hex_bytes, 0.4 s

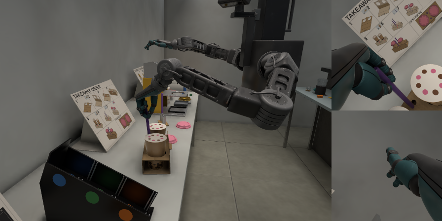R -83 71 1446, -71 71 3, -70 -71 3, 0, tips 54 105 72, 21 103 125, 0 88 123, -14 103 122. L -70 285 852, 1 100 2, 90 0 -44, 0, tips 13 -44 123, 26 -59 126, 6 -52 123, -11 -43 56. Camera 1246, 0 30 96, 100 0 0

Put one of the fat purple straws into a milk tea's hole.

7FF800800800800800FFF8008008008008008008008008008008008008118607DA90D7B8804FFF80583681D8067DD8178007E4819800800800
